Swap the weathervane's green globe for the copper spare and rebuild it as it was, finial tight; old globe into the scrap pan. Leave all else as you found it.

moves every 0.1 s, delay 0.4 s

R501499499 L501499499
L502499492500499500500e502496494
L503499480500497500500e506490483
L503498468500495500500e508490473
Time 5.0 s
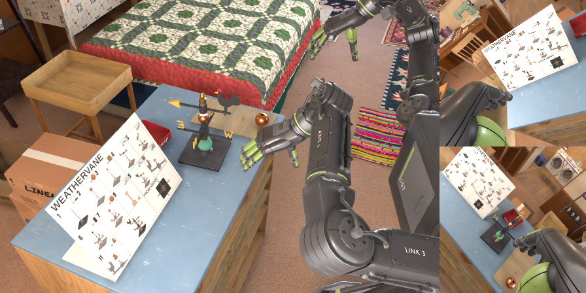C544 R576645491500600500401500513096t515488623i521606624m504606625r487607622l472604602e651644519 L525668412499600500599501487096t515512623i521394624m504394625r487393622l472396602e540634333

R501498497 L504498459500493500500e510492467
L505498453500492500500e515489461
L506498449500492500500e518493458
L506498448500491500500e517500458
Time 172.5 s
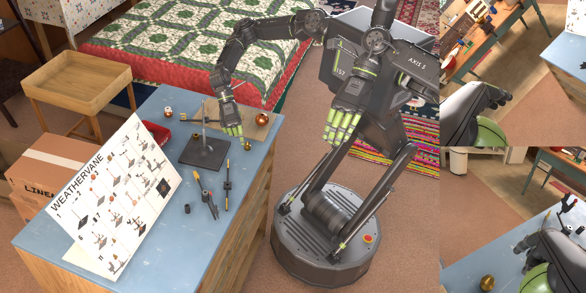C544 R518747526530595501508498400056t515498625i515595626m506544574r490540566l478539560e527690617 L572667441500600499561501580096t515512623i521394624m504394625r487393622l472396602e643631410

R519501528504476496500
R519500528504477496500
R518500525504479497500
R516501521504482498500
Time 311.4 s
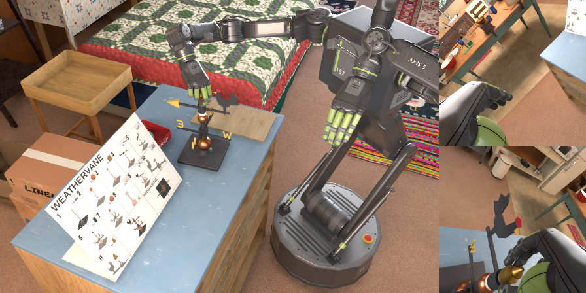C544 R481701519500600500552500414020t515529624i524565625m507564625r490540566l479539559e511677592 L572667441500600499561501580096t515512623i521394624m504394625r487393622l472396602e643630410

R502498500500524500500t502519493i498490497m500490496r500500497
R502498500500522500500t503522492i498489496m500488495r500500497l500500498
R502498500500519500500t503520493i498490497m500490496l500500498
R502498500500517500500t503517494i498491497r499501497l500500498
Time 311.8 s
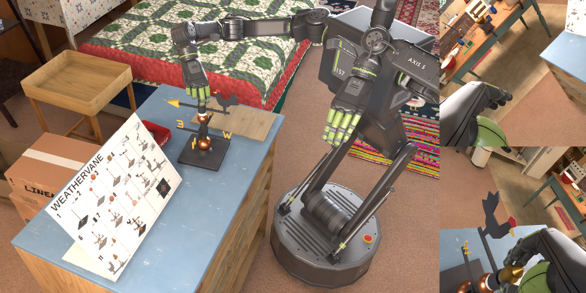C544 R481702520500600500526500403017t515531624i524564625m506563625r491540562l479540555e513677600 L572667441500600499561501580096t515512623i521394624m504394625r487393622l472396602e643630410

R501497500500515500500i498492497m500491496l500501498
R501497500500513500500t505520493i498491497m500489496
R501498500499508500500t506523492i498489497m500488495r500501499l500501499
Rt507525490i498488496m499487494r500502499l500501499
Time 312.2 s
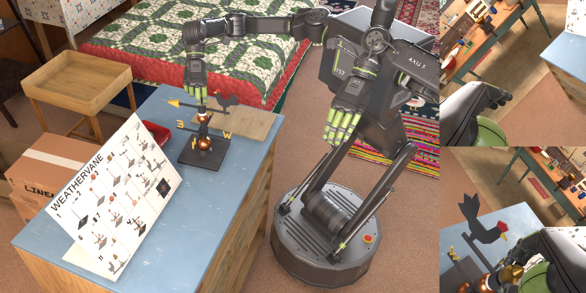C544 R481702520500600500498500400016t514531624i524563625m506563625r491540559l479540553e515677604 L572667441500600499561501580096t515512623i521394624m504394625r487393622l472396602e643630410

R502498500500501500500
hold
hold
hold
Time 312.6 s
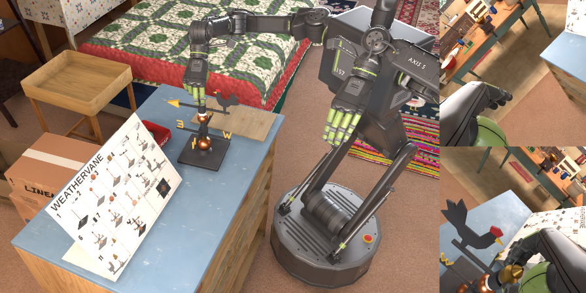C544 R481702520500600499480499402016t513531624i524563625m507562625r490541557l478541551e516676607 L572667441500600499561501580096t515512623i521394624m504394625r487393622l472396602e643630410

hold
R502498500500508500500t508525491i498487496m500488495
R502498500500517500500
R502498500500519500500
R502498500500516500500t510525490
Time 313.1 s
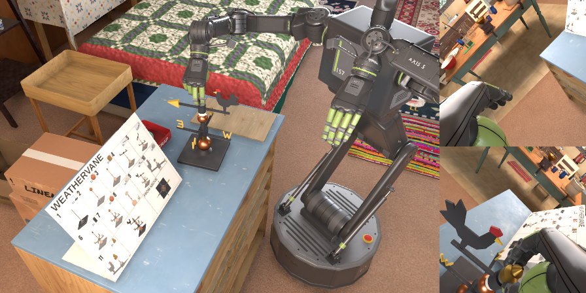C544 R481702520500600500479500402016t513532623i524563625m506562625r490543556l478542551e516676607 L572667441500600499561501580096t515512623i521394624m504394625r487393622l472396602e643630410

R502498500500512500500
R502498500500508500500e499496499
hold
Rt512525489m499487494
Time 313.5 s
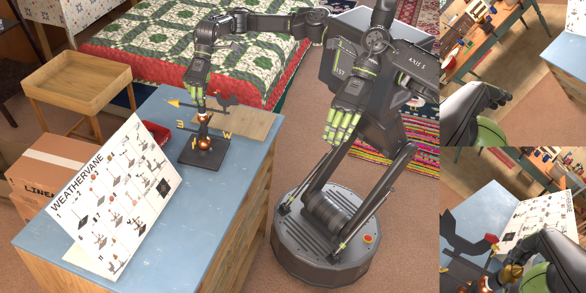C544 R481702520500600499457499410016t511532624i524562625m507562625r490543556l478542551e517676609 L572667441500600499561501580096t515512623i521394624m504394625r487393622l472396602e643630410

hold
Rt513525490i497488495
R502498500500502500500
R502498500500507500500
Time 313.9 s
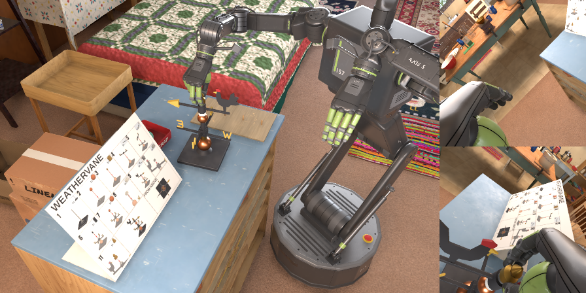C544 R481702520500600499451499413016t511532623i524562625m507562625r490543556l478542551e517675609 L572667441500600499561501580096t515512623i521394624m504394625r487393622l472396602e643630410

R503498499501512500500
R503498499501512500500t514526490
R503498499500509500500
hold
hold
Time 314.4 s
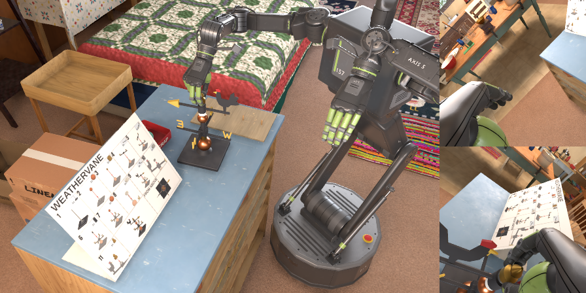C544 R481702520500600499447499415016t512532623i523563625m507562625r490543556l478542551e517675610 L572667441500600499561501580096t515512623i521394624m504394625r487393622l472396602e643630410

Rt515526489m498487494
hold
hold
R503498499500504500500
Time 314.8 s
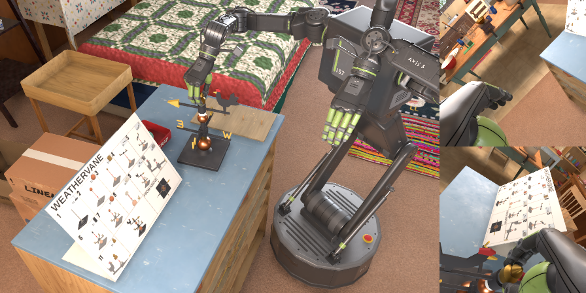C544 R481702520500600499438499422016t512532623i523563624m507562625r490543556l478542551e517675609 L572667441500600499561501580096t515512623i521394624m504394625r487393622l472396602e643630410

R503498499500506499500t516526489i498487496m500488495
R503498499500505499500
R503497498500504500500i497485495m501490496
hold
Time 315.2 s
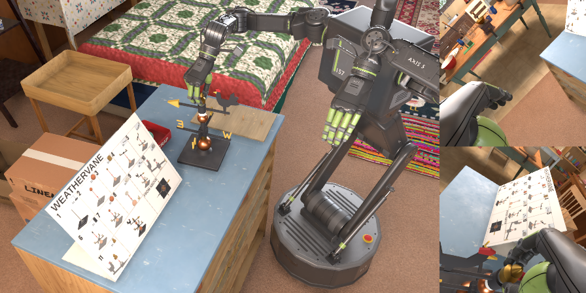C544 R481702520500600500437500422015t512532623i523563625m505562625r490543556l478542551e517675609 L572667441500600499561501580096t515512623i521394624m504394625r487393622l472396602e643630410

R504498497i496484494m500493497
hold
hold
R502498500
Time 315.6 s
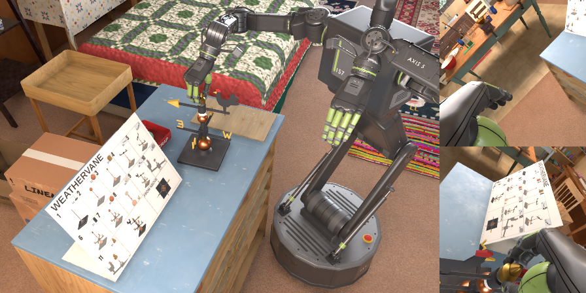C544 R481702520500600500432500427014t514532623i524564625m506559624r490543556l478542551e517675609 L572667442500600499561501580096t515512623i521394624m504394625r487393622l472396602e643631410

R502498500500500500500
R502498499
hold
R502499500500500500500
hold
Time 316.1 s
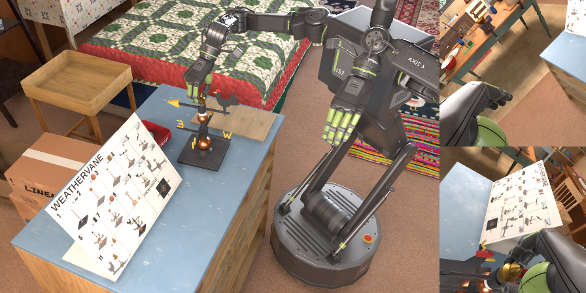C544 R481702520500600500432500426014t514533623i523565625m505559624r490543556l478542551e517675609 L572667441500600499561501580096t515512623i521394624m504394625r487393622l472396602e643631410

hold
hold
R502499500500500500500
hold
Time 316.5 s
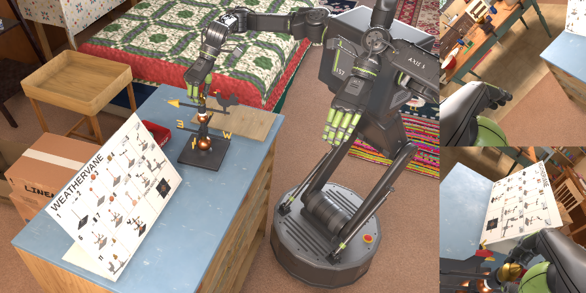C544 R481702520500600500433500426014t514533623i523565625m505559624r490543556l478542551e517675609 L572667441500600499561501580096t515512623i521394624m504394625r487393622l472396602e643630410

Rt514525489i498482493m500495498
hold
Rt512520492i498485495m500496498
R503498498500502500500t504508498i498494499m500499500
R505497496t499499500i499501500m500502500
R505497496501502500500t500497500i499503500m500504500
Rt501495500i499505500m500505500
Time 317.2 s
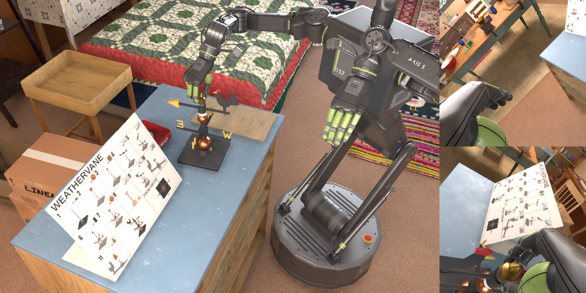C544 R481702521500600499433499425013t516533623i525565625m505557624r490543556l478542551e517675609 L572667441500600499561501580096t515512623i521394624m504394625r487393622l472396602e643630410

R504498497500500500500t502483501i499516500m500519501r500498503l500499501
R503498498t502477500i500516500m501526500r500498506l501498506
Rt500484501i500510500m502523500r500498506l500498504
Rt500494500m501508500r500500503
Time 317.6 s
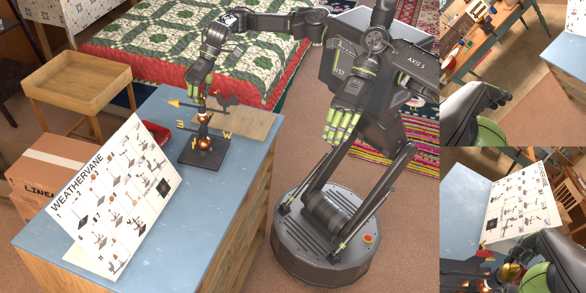C544 R481702520500600500431500427019t514530623i524568625m505561624r490543556l478542551e517675608 L572667442500600499561501580096t515512623i521394624m504394625r487393622l472396602e643631410

Rm501498501r500500502l501499503
Rr500500502l501499503
hold
Rm500499500r500500502l500500502
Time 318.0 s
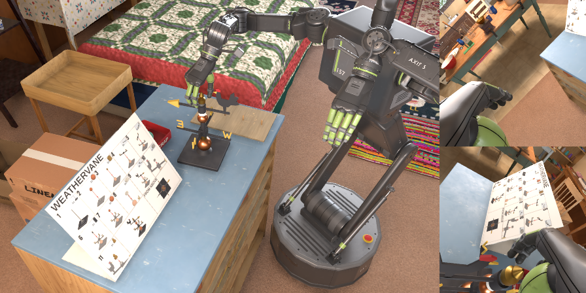C544 R482701519500600500432500427058t516511624i523583625m506584625r490540561l479540555e517675608 L572667441500600499560501580096t515512623i521394624m504394625r487393622l472396602e643630410

R501495500r500500502
R501491500r500500502
R502481501l500500501
R504472502
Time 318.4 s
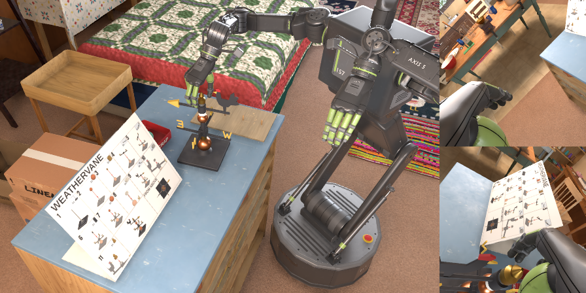C544 R482701520500600500432500427056t515511624i523582625m507582625r490540564l479539558e517675608 L572667441500600499561501580096t515512623i521394624m504394625r487393622l472396602e643630410

R512463506
R522457511
R532455518
R539456522
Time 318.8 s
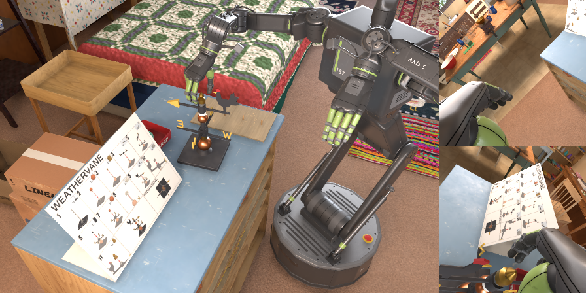C544 R482694520500600500432500427056t515511624i523582625m507582625r490540566l479539559e516673607 L572667441500600499561501580096t515512623i521394624m504394625r487393622l472396602e643630410

R539461521
R534465518
R526474514
R518482509
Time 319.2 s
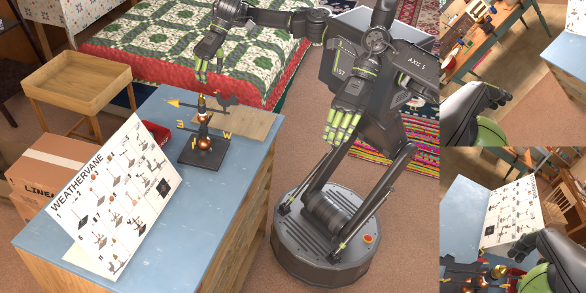C544 R494676526500600499431499427056t515511624i523582625m507582625r490540566l479539560e516666610 L572667441500600499561501580096t515512623i521394624m504394625r487393622l472396602e643630410

R509490505
R504496502
hold
hold
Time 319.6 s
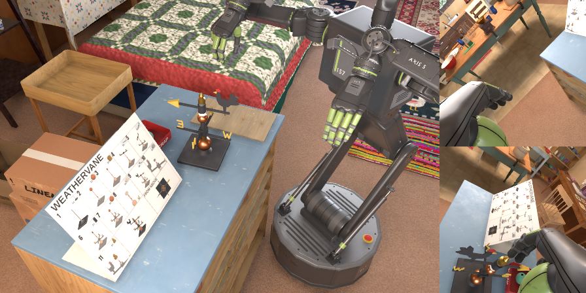C544 R505665531499600499431499427056t515511624i523582625m507582625r490540566l479539560e517662611 L572667441500600499561501580096t515512623i521394624m504394625r487393622l472396602e643631410

hold
hold
hold
hold
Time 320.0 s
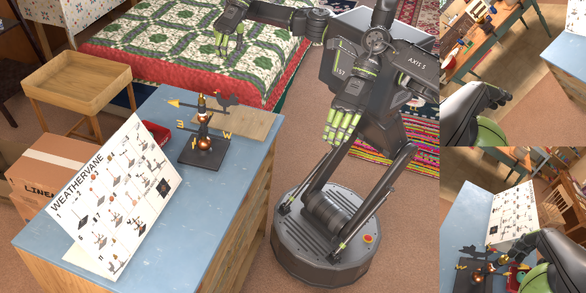C544 R506664532500600499432500427056t515511624i523582625m507582625r490540566l479539560e517661611 L572667441500600499561501580096t515512623i521394624m504394625r487393622l472396602e643631410

hold
hold
hold
hold
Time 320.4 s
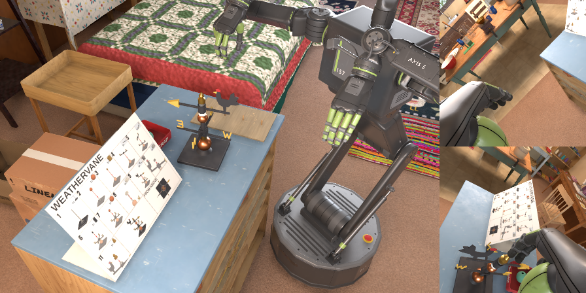C544 R506664532500600499431500427056t515511624i523582625m507582625r490540566l479539560e517661611 L572667441500600499561501580096t515512623i521394624m504394625r487393622l472396602e643631410

hold
hold
hold
hold
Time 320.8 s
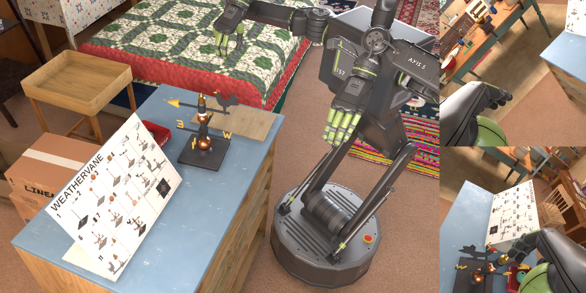C544 R506664532500600499431500427056t515511624i523582625m507582625r490540566l479539560e517661611 L572667441500600499561501580096t515512623i521394624m504394625r487393622l472396602e643630410

done
